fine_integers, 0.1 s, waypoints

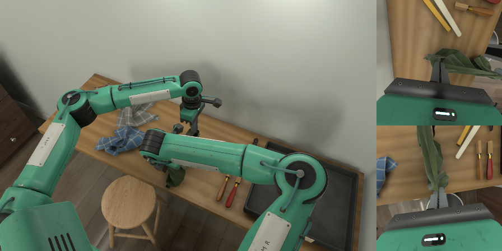R 488 43 126, 26 -8 -96, 2 -100 8, 3. L 666 45 126, -8 -13 -99, -100 1 8, 2. Base. Camera 133 -191 927, 53 26 -80, 44 -90 0
48770,4269,12560,30335,437,4077,261,66606,4514,12642,21070,-21200,507,194,0,0,0

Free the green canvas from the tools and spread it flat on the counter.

48332,7401,9560,30436,447,4067,0,66168,7646,9642,21159,-21262,448,0,30,-96,1
